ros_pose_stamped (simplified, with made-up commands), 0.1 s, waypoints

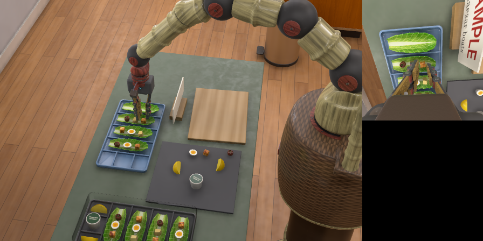R 748 -40 917, 0 0 -100, -99 -17 0, 22. Base. Camera 47 1314 2316, 27 -67 -69, -93 -37 -1
pose: {position: {x: 0.7476, y: -0.0400, z: 0.9169}, orientation: {x: -0.764, y: 0.645, z: 0.000, w: 0.000}}
gripper: {position: 0.0222}
base: {forward: 0.0000, left: 0.0000, turn_left: 0.000}

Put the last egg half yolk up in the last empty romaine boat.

pose: {position: {x: 0.7459, y: -0.0399, z: 0.9352}, orientation: {x: -0.760, y: 0.649, z: 0.001, w: -0.004}}
gripper: {position: 0.0392}
base: {forward: 0.0006, left: 0.0008, turn_left: 0.000}
